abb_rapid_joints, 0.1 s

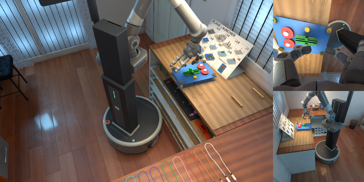R joints 10 28 -64 120 12 64 101, 243 -383 983, -4 5 -100, -87 49 6, 43, tips 0 -34 158, 30 124 157, 0 32 160, -30 125 157. Torso joints 757. Base. Camera -793 -794 1955, 49 44 -76, 62 -78 -5
MoveAbsJ [9.8,27.5,-64.0,120.3,12.1,63.6,101.4], vmax, fine, tool0;
g_MoveTo 42.6;
Set_thumb [0.0,-33.9,157.9];
Set_index [30.3,124.3,157.1];
Set_middle [0.0,32.0,160.0];
Set_ring [-30.3,124.8,156.6];
Set_torso [757.2];
Set_base [0.0,0.0,0.0];

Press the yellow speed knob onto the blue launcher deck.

Stop;
